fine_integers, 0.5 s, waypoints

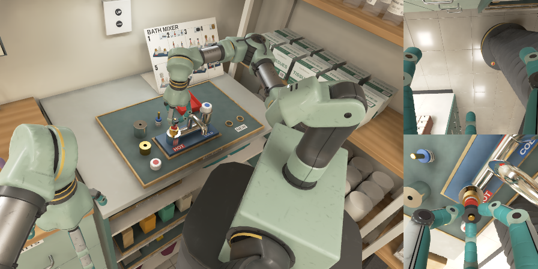R 436 -284 145, 0 0 -100, -92 40 0, 22, tips 0 -18 146, 18 10 146, -15 9 146. L 379 247 271, 0 0 -100, 0 -100 0, 142, tips 0 82 147, 71 -41 147, -71 -41 147. Base. Camera 115 401 818, 21 -69 -69, -90 -42 14
43588,-28354,14527,-17193,26275,6,2173,0,-1841,14593,1755,1006,14558,-1546,913,14584,37905,24718,27055,31414,4,-19,14210,0,8201,14657,7110,-4105,14652,-7109,-4105,14653,0,0,0

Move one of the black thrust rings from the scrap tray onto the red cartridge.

43596,-28358,12956,-17188,26271,1,673,0,131,13562,-728,-410,12971,931,-515,12909,37912,24721,27050,31412,4,-5,14210,0,8202,14656,7110,-4105,14652,-7109,-4105,14652,-6,-5,0
